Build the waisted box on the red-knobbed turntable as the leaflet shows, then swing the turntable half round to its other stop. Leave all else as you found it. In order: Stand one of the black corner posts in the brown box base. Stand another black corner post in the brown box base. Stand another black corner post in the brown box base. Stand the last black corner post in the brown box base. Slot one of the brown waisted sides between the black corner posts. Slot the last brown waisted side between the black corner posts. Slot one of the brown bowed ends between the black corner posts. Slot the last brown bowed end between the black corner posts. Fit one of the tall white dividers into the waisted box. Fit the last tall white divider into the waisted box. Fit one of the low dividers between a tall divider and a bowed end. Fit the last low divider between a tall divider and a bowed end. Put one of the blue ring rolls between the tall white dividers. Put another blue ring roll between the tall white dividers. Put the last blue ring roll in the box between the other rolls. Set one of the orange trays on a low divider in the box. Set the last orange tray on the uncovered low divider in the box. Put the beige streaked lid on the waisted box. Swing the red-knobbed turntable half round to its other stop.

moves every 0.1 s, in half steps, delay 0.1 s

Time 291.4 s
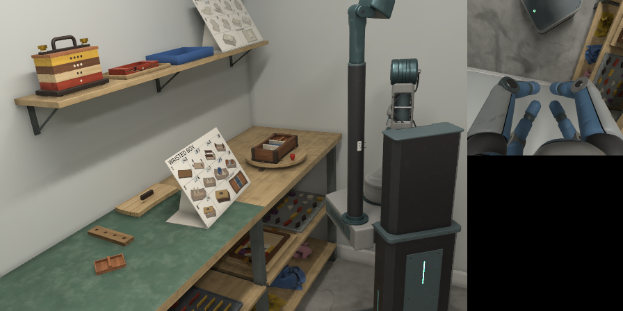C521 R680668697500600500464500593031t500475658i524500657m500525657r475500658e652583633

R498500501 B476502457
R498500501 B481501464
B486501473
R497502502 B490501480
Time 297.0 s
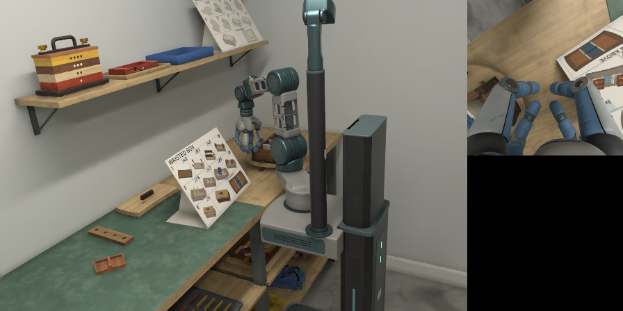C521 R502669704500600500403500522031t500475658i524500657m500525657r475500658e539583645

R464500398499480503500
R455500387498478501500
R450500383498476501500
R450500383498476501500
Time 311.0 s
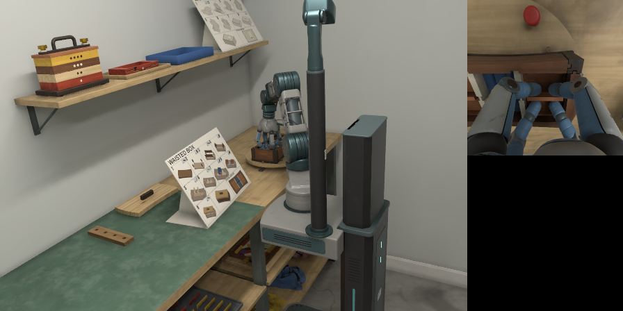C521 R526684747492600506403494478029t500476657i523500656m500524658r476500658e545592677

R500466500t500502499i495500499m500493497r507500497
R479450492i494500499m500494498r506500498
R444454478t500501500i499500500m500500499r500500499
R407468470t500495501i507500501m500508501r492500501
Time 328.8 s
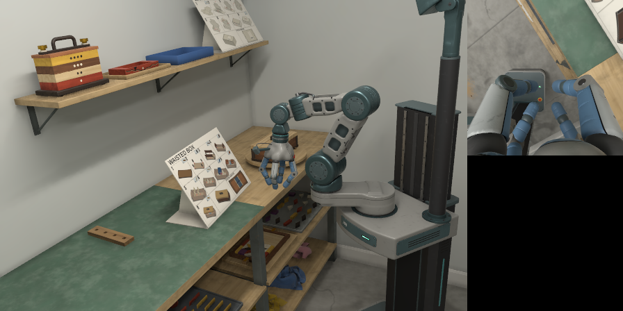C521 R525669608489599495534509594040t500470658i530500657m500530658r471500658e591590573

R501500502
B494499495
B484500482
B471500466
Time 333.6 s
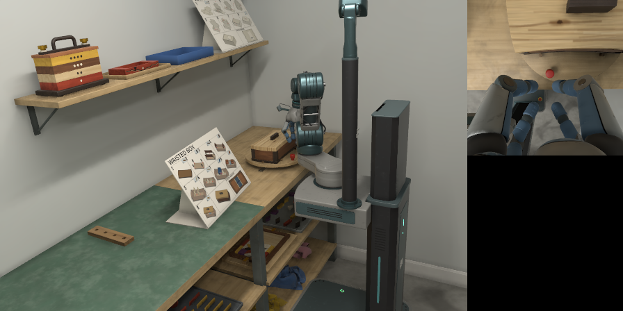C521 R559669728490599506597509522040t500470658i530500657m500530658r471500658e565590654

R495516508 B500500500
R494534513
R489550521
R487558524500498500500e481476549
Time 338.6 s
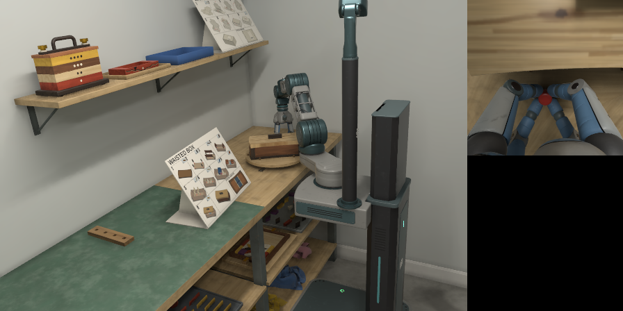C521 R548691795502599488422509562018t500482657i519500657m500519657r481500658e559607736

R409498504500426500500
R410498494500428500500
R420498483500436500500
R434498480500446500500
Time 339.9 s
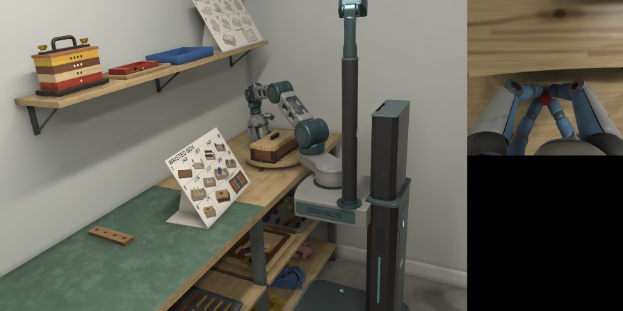C521 R520691793510599494401509485018t500482657i519500657m500519657r481500658e544612734

R490498492500492500500
R488498491500490500500
R488498491499490498500
R490498492499490498500
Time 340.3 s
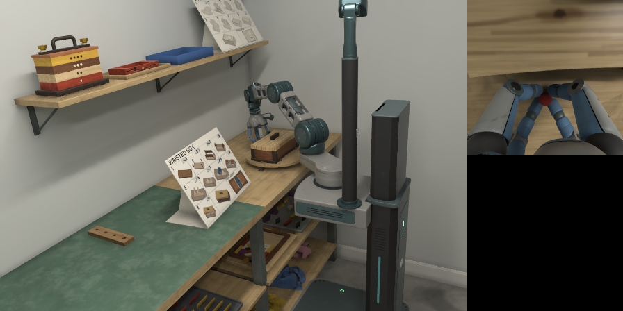C521 R519691792510599494402508480018t500482657i519500657m500519657r482500657e543612733

R488498491500490500500
R487498489500490500500
R500498500500500500500
Ri490499495r513499493
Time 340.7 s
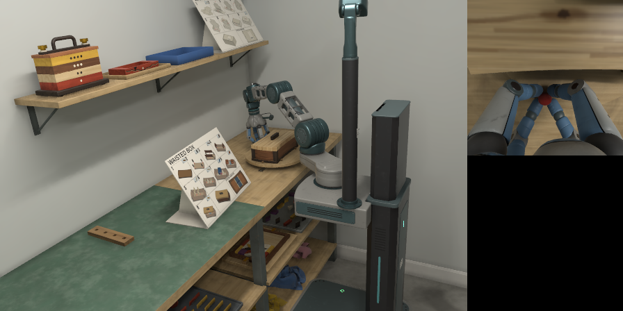C521 R518691792511599494404509475018t500481658i518500657m500518657r481500657e542612733

Ri490499495r513499493
Ri490499495r513499493
R499498498i490499495r513499494
Ri490499495r513499494
Rt500504498i495499497m500494497r507499497
Rt500499500i501500500m500499500r500500499
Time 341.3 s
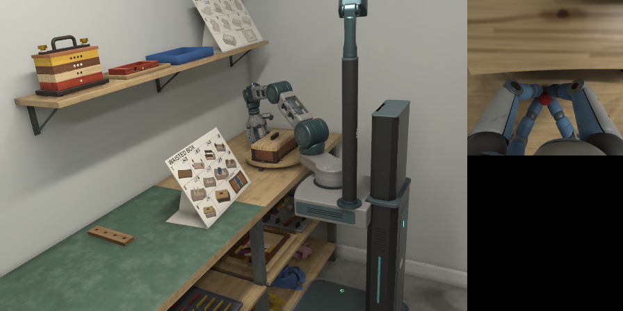C521 R518691792511599494403509476020t500480658i520500657m500519657r480500657e542612733

Rt500498500i502500500m500502500r498500500
R500498500t500496500i504500500m500504500r496500500
Rt500490500i510500500m500510500r490500500
Ri508500500
Rr494500500
Rt500499499i502500500
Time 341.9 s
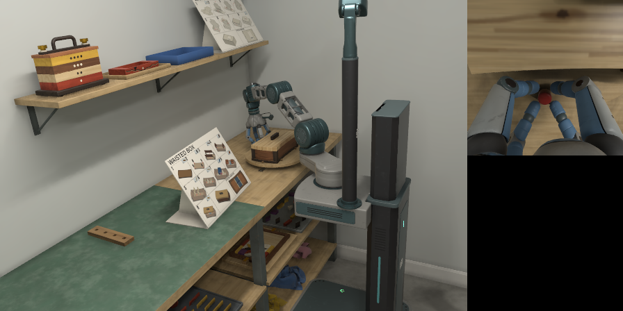C521 R518691792511599494403509476039t500470658i528500657m500528657r471500657e542612733

R499490498501500502500
R499470498502500503500
R502448499504500507500
R503436498504500510500
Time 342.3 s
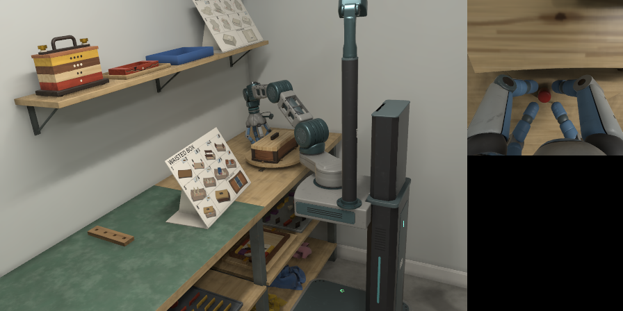C521 R518687792509599495403507476040t500470657i529500657m500529657r470500657e544609731

R506424491504500510500
R509412485505500509500
R516408469504500507500
R525414452503500505500
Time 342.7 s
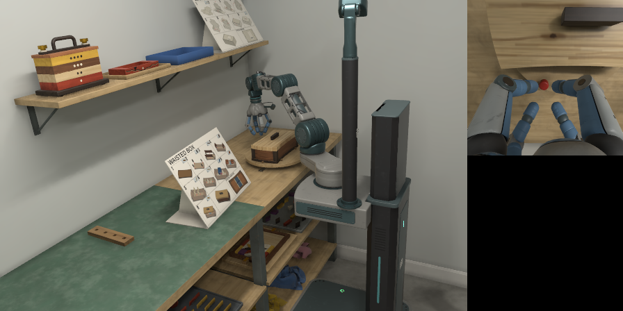C521 R519670790502600499403502476040t500470657i529500657m500529657r470500657e551599724

R533428435500500504500
R537444423
R541454417
R541458414
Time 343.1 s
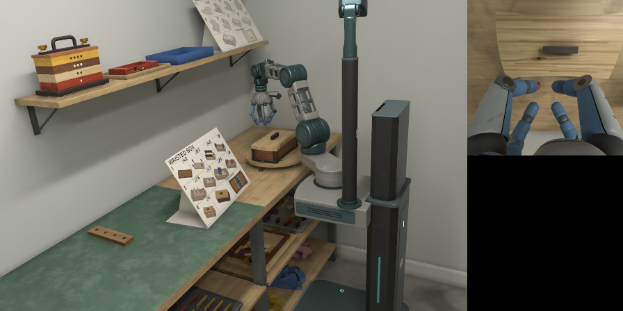C521 R526656776500600501403500476040t500470657i529500657m500529657r470500657e560588709

R541460417
R539464422
R531470436
R523478453
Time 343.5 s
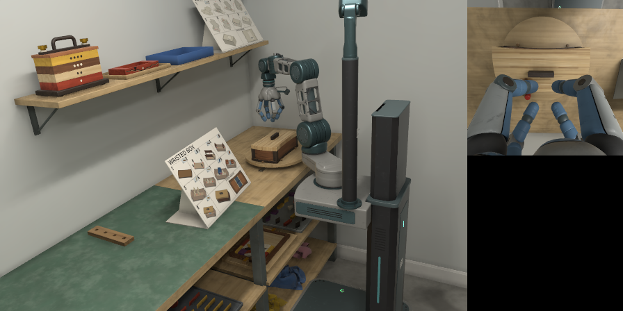C521 R535648759499600501403500476040t500470657i529500657m500529657r470500657e569583693

R512488474
R505496490
hold
hold
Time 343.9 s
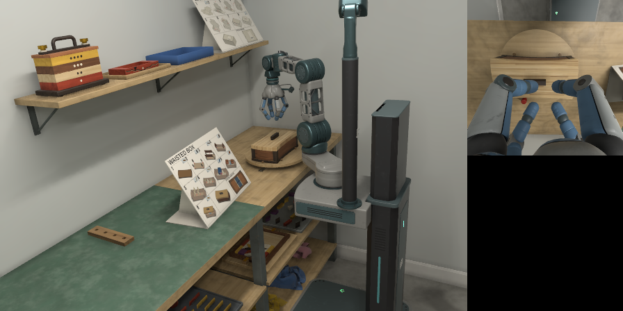C521 R537646754500600500403500476040t500470657i529500657m500529657r470500657e571583690

hold
hold
hold
hold
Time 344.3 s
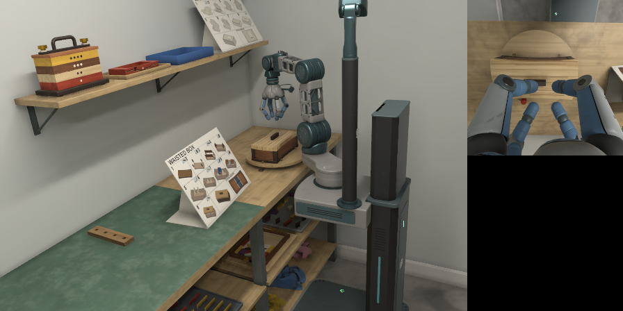C521 R537646754500600500403500476040t500470657i529500657m500529657r470500657e571583690

hold
hold
hold
hold
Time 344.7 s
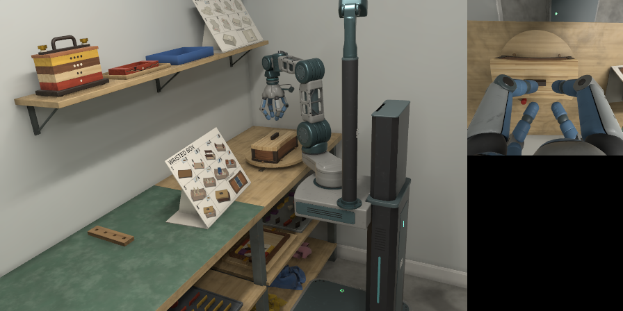C521 R537646754500600500403500476040t500470657i529500657m500529657r470500657e571583690

done
